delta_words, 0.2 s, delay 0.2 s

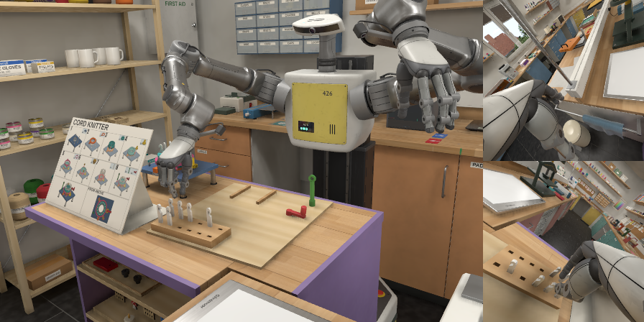R -192 404 1049, -3 100 -2, -62 -4 -78, 3, tips 16 37 134, 17 65 136, 7 47 80, -11 44 71. L 316 167 757, 0 100 0, -14 0 99, 104, tips 9 10 133, 25 -112 135, 6 -113 135, -11 -113 131. Base. Camera 1362, -1 30 96, 100 5 0

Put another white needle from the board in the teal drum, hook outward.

R left 1 near 1 ccw 2 open 1t501500500i500500500m500500499r500500500 L right 0 B500500500
